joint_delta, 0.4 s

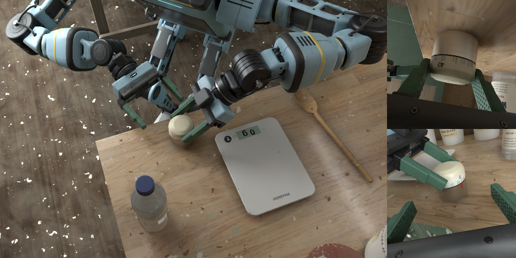R joints 106 15 -75 112 -148 36 44, 492 174 950, 38 91 -19, 92 -38 0, 110. L joints -11 105 58 127 97 -42 8, 517 246 961, 57 -53 -63, 69 73 1, 61. Torso joints 276. Camera 917 452 1713, -46 -21 -86, -42 91 1

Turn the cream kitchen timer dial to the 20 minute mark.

R499494500494499501498500 L502502500498506492498519
